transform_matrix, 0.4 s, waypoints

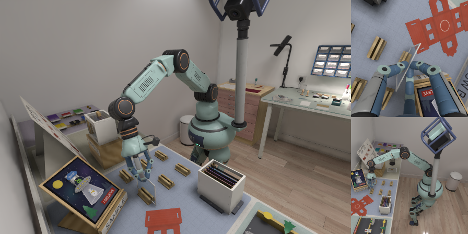R 573 286 98, -2 40 -92, 99 12 3, 3, tips 0 -11 147, 8 5 146, -6 4 147. Base. Camera 758 742 534, -54 -74 -40, -80 60 -3
matrix: -0.124 0.992 -0.024 0.573 0.907 0.124 0.402 0.286 0.402 0.028 -0.915 0.098; gripper: 0.003; thumb: 0.000 -0.011 0.147; index: 0.008 0.005 0.146; middle: -0.006 0.004 0.147
base: 0.000 0.000 0.000

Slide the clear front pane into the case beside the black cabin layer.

matrix: -0.125 0.992 -0.024 0.568 0.907 0.124 0.402 0.288 0.402 0.029 -0.915 0.148; gripper: 0.000; thumb: 0.000 0.002 0.141; index: -0.007 -0.005 0.138; middle: 0.006 -0.003 0.138
